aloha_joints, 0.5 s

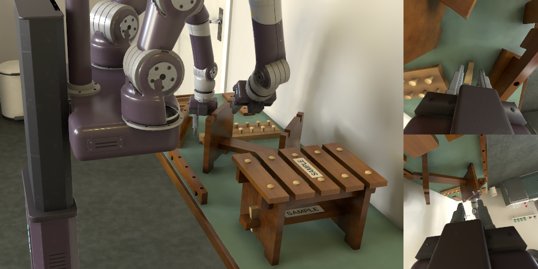R joints -3 15 37 115 86 47 22, 355 -10 296, 6 73 -68, -99 14 7, 32. L joints 31 57 40 66 0 17 -144, 403 394 40, -1 0 -100, -92 39 1, 34. Torso joints 838. Base. Camera -237 -1241 842, 33 85 -42, 94 -34 5
[0.539, 0.992, 0.707, 1.143, -0.007, 0.303, -2.508, 0.36, -0.055, 0.264, 0.641, 2.014, 1.495, 0.814, 0.393, 0.34, 0.838, 0.000, 0.000, 0.000]

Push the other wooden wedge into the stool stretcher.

[0.541, 1.081, 0.691, 1.079, -0.006, 0.296, -2.503, 0.36, -0.055, 0.264, 0.641, 2.014, 1.496, 0.814, 0.392, 0.34, 0.838, 0.000, 0.000, 0.000]
